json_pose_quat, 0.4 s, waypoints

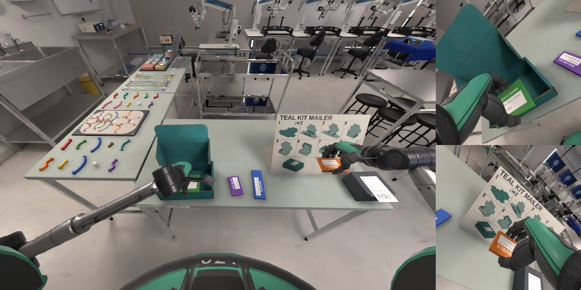R 419 -423 982, 9 -1 -100, 100 -1 9, 50, tips 14 13 124, 21 78 126, 4 78 125, -13 78 122, -28 74 109. L 377 120 913, 0 6 -100, -100 -1 0, 70, tips 15 -3 125, 21 -88 125, 5 -88 125, -12 -88 122, -27 -85 109. Base. Head 0 45. Camera 92 0 1426, 69 0 -73, 0 -100 0
{"right": {"position": [0.419, -0.423, 0.982], "rotation": [0.037, 0.709, 0.704, 0.029], "gripper": 0.050, "thumb": [0.014, 0.013, 0.124], "index": [0.021, 0.078, 0.126], "middle": [0.004, 0.078, 0.125], "ring": [-0.013, 0.078, 0.122], "little": [-0.028, 0.074, 0.109]}, "left": {"position": [0.377, 0.120, 0.913], "rotation": [0.020, -0.710, 0.704, 0.019], "gripper": 0.070, "thumb": [0.015, -0.003, 0.125], "index": [0.021, -0.088, 0.125], "middle": [0.005, -0.088, 0.125], "ring": [-0.012, -0.088, 0.122], "little": [-0.027, -0.085, 0.109]}, "base": [0.000, 0.000, 0.000], "head": [0.001, 0.787]}

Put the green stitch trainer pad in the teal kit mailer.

{"right": {"position": [0.419, -0.423, 0.981], "gripper": 0.035, "thumb": [0.015, 0.034, 0.120], "index": [0.021, 0.067, 0.124], "middle": [0.005, 0.071, 0.123], "ring": [-0.012, 0.075, 0.122]}, "left": {"position": [0.425, 0.138, 0.872], "rotation": [0.021, -0.720, 0.694, 0.019], "gripper": 0.055, "thumb": [0.015, -0.023, 0.125], "index": [0.020, -0.076, 0.125], "middle": [0.004, -0.084, 0.125], "ring": [-0.012, -0.085, 0.122]}}
